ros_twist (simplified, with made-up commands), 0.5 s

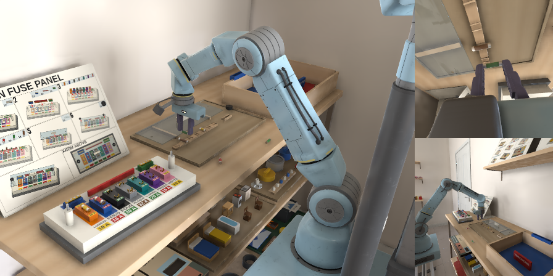R 590 -50 77, 0 0 -100, -100 -1 0, 30. Base. Camera -158 892 677, 50 -73 -47, -81 -59 5

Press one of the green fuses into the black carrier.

twist: {linear: {x: -0.049, y: 0.234, z: 0.026}, angular: {x: -0.01, y: 0.00, z: -0.03}}
gripper: {position: 0.000}
cmd_vel: {linear: {x: 0.000, y: 0.000}, angular: {z: 0.000}}
